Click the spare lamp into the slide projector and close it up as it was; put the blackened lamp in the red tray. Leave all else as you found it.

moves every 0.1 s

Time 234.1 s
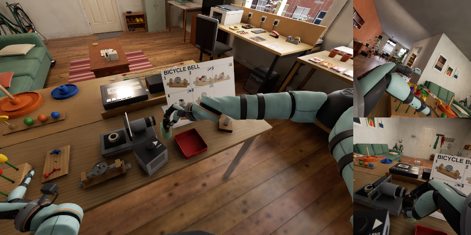C546 R492605343442580485473498596022t513521605i518556605m503555605e591551304 L391595281440509580578529555080t513510603i518411604m503411605e424622191 E494538

R548516498500500499500
R548516498501500499500
R545518499
R539521499
R525523499
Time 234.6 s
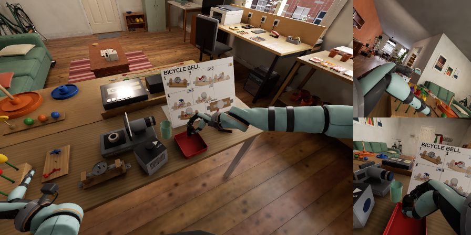C546 R518617343443581486473498596022t513521605i518556605m503555605e607552293 L391595281440509580578529555080t513510603i518411604m503411605e424622191 E494538

R511522499500500499500
R502514499
hold
R500499499
hold
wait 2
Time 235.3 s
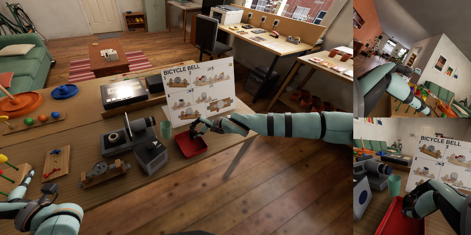C546 R520623343444581486473498596022t513521605i518556605m503555605e608556292 L391595281440509580578529556080t513510603i518411604m503411605e424622191 E494538

hold
hold
R498499499t502513497i500492498m500496499
hold
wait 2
R500510499500500501500
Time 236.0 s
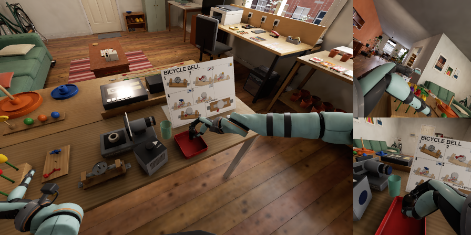C546 R519623343444581486473498596022t514521605i518556606m503555606e608556292 L391595281440509580578529555080t513510603i518411604m503411605e424622191 E494538

R500520500499500501500
R500519500
R500514499t501510498i499494499m500497499
R500507499t500503500i500498500m500499500
R500501499t500499500i500501500m500501500
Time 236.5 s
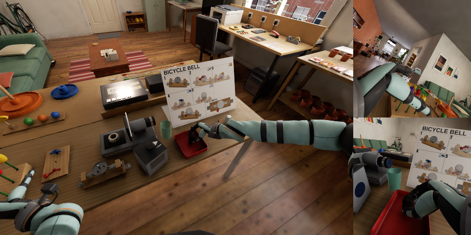C546 R519632343443581485473499596022t514521605i518557606m503555606e606563293 L391595281440509580578529555080t513510603i518411604m503411605e424622191 E494538

R500499499500500500500t500499500m500502500
R500499499t500498500i500502500m500502500
Rt500498500i500502500m500503500
Rt500495500i500506500m500507500
Rt499494500i500506500m500508500
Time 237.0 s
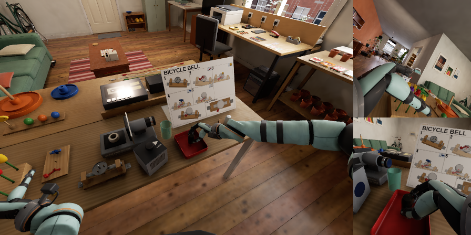C546 R519632343443581485473499596029t514518605i518560606m503559606e606563293 L391595281440509580578529555080t513510603i518411604m503411605e424622191 E494538

Rt499496500m501506500
hold
Ri499501499
hold
hold
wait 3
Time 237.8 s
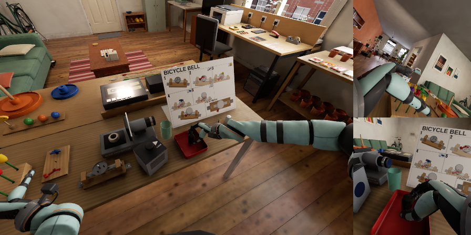C546 R519632343443581485473499596039t513514605i518565605m504565606e606563293 L391595281440509580578529555080t513510603i518411604m503411605e424622191 E494538

R500485499
R501471499
R505462501500501500500
R513461505500503500500
R526472511500507501500
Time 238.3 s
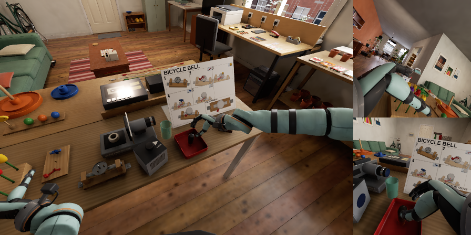C546 R522618345442581486475499597039t513514605i518565605m504565606e609551291 L391595281440509580578529556080t513510603i518411604m503411605e424622191 E494538

R538486516500510501500
R543495518500511500500
R544500519500511500500e509491490
R544502518500512500500e507493492
R544502519500512500500e506493492
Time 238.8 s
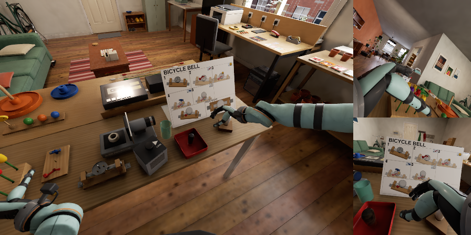C546 R545615355440580498495499600039t513514605i518565605m504565606e615544285 L391595281440509580578529555080t513510603i518411604m503411605e424622191 E494538

R544501519500512500500e504493494
R545501518500512500500e502495497
R544503518499512500500e500494499
R542502519499511500500e493489506
R534500516500509499500e492487510
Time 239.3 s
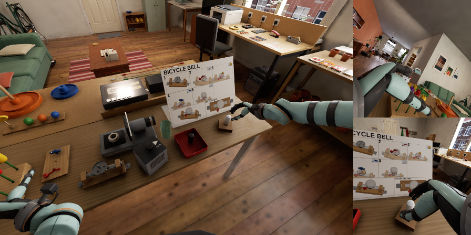C546 R569617366440579510517500598039t513514605i518565605m504565606e615540284 L391595281440509580578529555080t513510603i518411604m503411605e424622191 E494538

R525499511500507499500e493490508
R513499505e494496506
R505498502e497499503
R501498500e499502502
Re500501500
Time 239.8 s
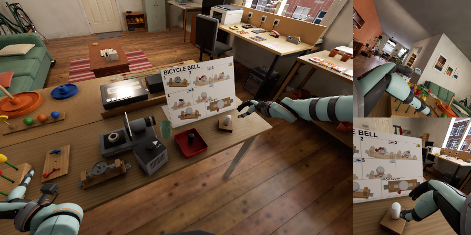C546 R576617370441580514523500597039t513514605i518565605m504565606e613537286 L391595281440509580578529555080t513510603i518411604m503411605e424622191 E494538

Re500501500
Re500501500
Re499500501
Re499500501
Re499500501
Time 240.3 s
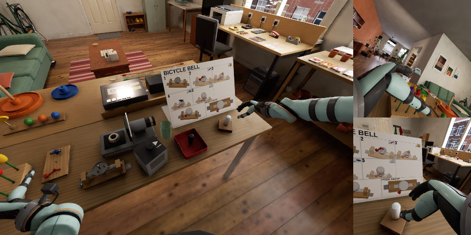C546 R576618370441580514523500597039t513514605i518565605m504565606e613538286 L391596281440509580578529556080t513510603i518411604m503411605e424622191 E494538

hold
hold
R493507500
R487515502
R485520504501501500500
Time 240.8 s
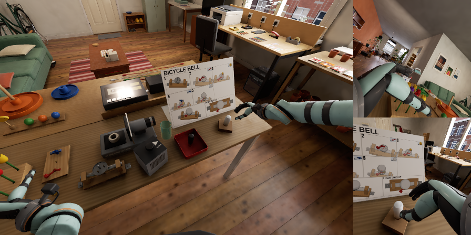C546 R574621371442580514523500597039t513514605i518565605m504565606e614543286 L391596282440509580578529555080t513510603i518411604m503411605e424622191 E494538

R484522504
R487520503
R488515502
R492508501
R498501500500501500500
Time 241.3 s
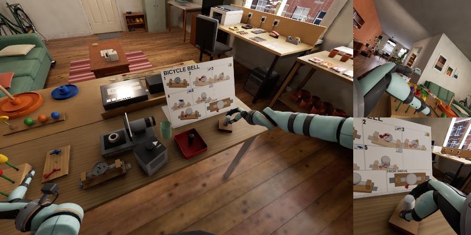C546 R567631373442580515524500597039t513514605i518565605m504565606e614559286 L391596281440509580578529555080t513510603i518411604m503411605e424622191 E494538

hold
Rt500504499i500498500m500496499
Rt500506499i500496500m500494499
Rm500494500
Ri500496500m500495500
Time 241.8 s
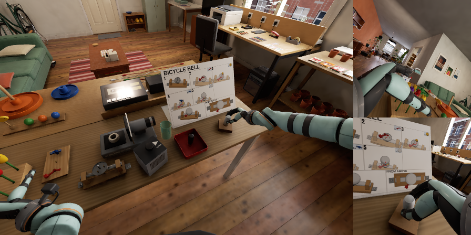C546 R567631373442580515525500597032t513517604i517563605m504561605e614559286 L391596281440509580578529555080t513510603i518411604m503411605e424622191 E494538

Rt500503500i500496500m500495500
Ri500496500m500495500
Rt499503500i500496500m500495500
Rt499498500i500496500m500501500
Ri500496500
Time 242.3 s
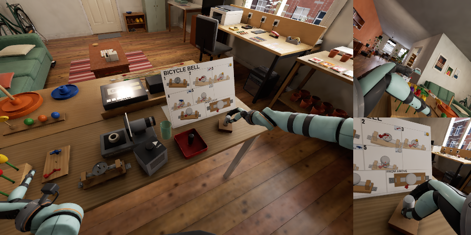C546 R567631373442580515525500597024t513519604i517557605m504556606e614559286 L391596281440509580578529556080t513510603i518411604m503411605e424622191 E494538

Ri500498500
Rt500506499m500496499
Rt501511498i500498499m500494499
Rt501508499i500499499m500496499
Ri500498499
